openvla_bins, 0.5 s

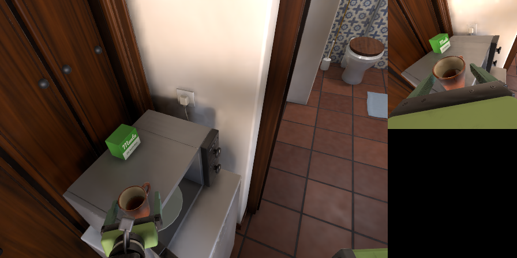R -154 197 610, -13 -32 94, 98 -19 7, 102. Camera 853, -8 -72 -69

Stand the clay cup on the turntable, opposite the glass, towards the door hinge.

128 128 128 127 127 129 126
